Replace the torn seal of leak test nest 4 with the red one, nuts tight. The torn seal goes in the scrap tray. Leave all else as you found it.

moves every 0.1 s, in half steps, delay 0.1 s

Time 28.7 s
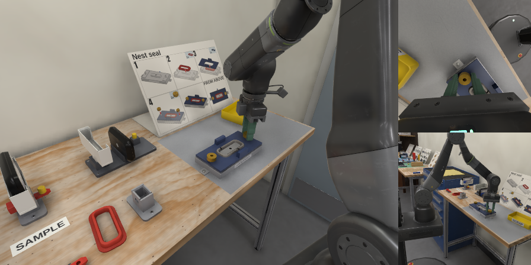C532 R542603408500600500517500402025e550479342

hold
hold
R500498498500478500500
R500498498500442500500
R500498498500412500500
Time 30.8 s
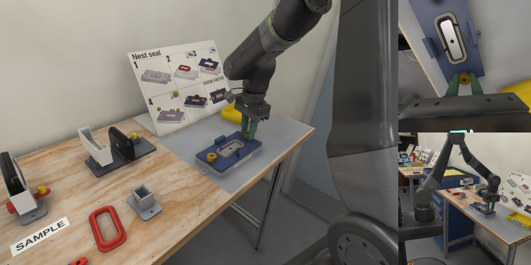C532 R542603407500600500440500580025e550479342

R500498498500384500500
R500498498500390500500
R500498498500398500500
R500498498500426500500
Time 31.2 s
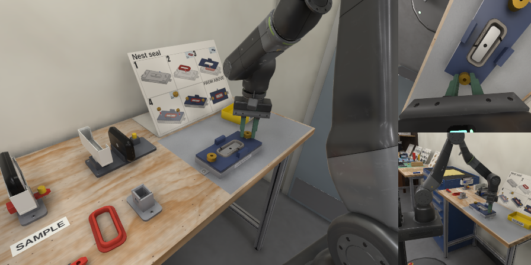C532 R542603407500600500400500507025e550479342

R500498498500466500500
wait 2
R500498498500500500510
R500498498500500500509
hold
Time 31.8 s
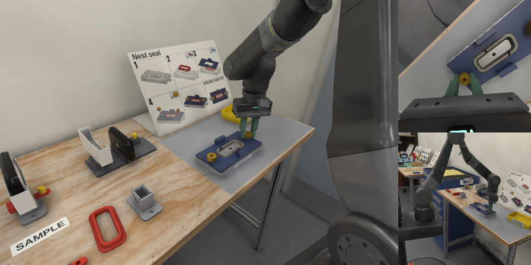C532 R542603407500600500402500483025e550479342

hold
R500498498500506500500
R500500498500538500500
R500500498500576500500
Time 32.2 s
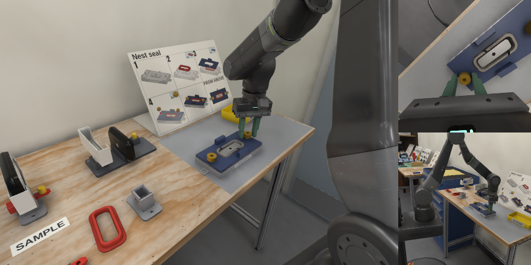C532 R542603407500600500401500484034e550479342

R500498498502600500500
R500498498502612500500
R500498498500616500500
R500500498500616500500
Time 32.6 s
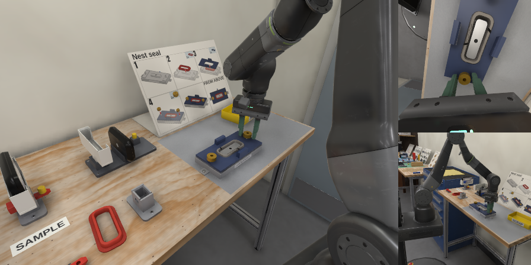C532 R542603408500600500414500551034e550479342

R500500498500618500500
R500498498500618500500
R500498498500618500500
R500498498500618500500
